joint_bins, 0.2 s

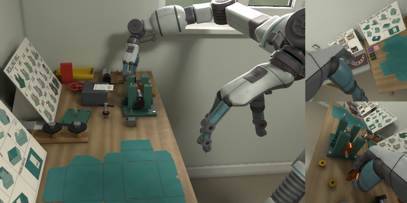R joints 79 96 -73 76 137 -65 -85, 493 -777 75, -1 0 -100, 65 76 -1, 22, tips 21 37 153, 34 79 154, 9 79 154. L joints 7 128 36 134 89 -58 72, 564 209 372, 0 0 -100, -100 0 0, 119, tips 21 13 152, 30 -130 154, 6 -130 154. Torso joints 463. Base. Camera 952 702 758, -33 -82 -47, -94 34 5

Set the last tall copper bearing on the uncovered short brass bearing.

132 132 141 134 120 114 136 14 128 128 128 128 128 128 128 128 128 128 128 128 128 128 128 128 255 128 128 128 128 128 128 128 128 128 128 128 128 128
